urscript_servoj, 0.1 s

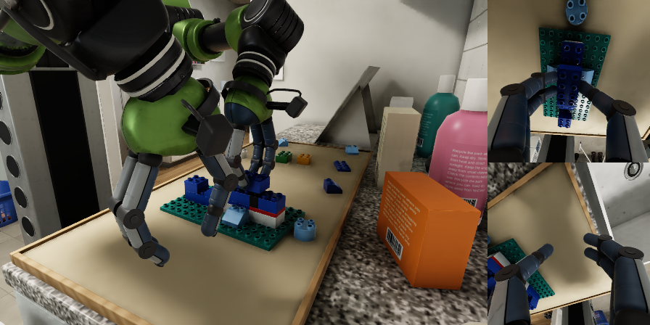R joints 14 22 76 39 -91 100, 616 -281 95, 0 0 -100, -36 -93 0, 43, tips 0 -31 145, 12 29 147, -12 30 146. L joints -26 31 61 34 -79 109, 593 -88 91, 1 6 -100, -8 -99 -6, 26, tips 0 21 144, 12 -22 146, -12 -22 146. Torso joints 803. Base. Camera 793 -476 251, -46 84 -30, 88 48 0
servoj([0.2407, 0.3859, 1.3202, 0.6893, -1.5837, 1.7528]) # right
rq_move(167) # right
set_thumb([0.000, -0.031, 0.145]) # right
set_index([0.012, 0.029, 0.147]) # right
set_middle([-0.012, 0.030, 0.146]) # right
servoj([-0.4533, 0.5494, 1.0591, 0.6005, -1.3799, 1.8944]) # left
rq_move(203) # left
set_thumb([0.000, 0.021, 0.144]) # left
set_index([0.012, -0.022, 0.146]) # left
set_middle([-0.012, -0.022, 0.146]) # left
set_torso([0.803])
set_base([0.000, 0.000, 0.0000])

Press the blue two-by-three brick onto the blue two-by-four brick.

set_index([0.012, 0.030, 0.147]) # right
servoj([-0.4561, 0.5429, 1.0626, 0.6015, -1.3787, 1.8902]) # left
rq_move(233) # left
set_thumb([0.000, 0.001, 0.136]) # left
set_index([0.012, -0.003, 0.139]) # left
set_middle([-0.012, -0.005, 0.140]) # left
set_base([0.000, 0.000, 0.0003])
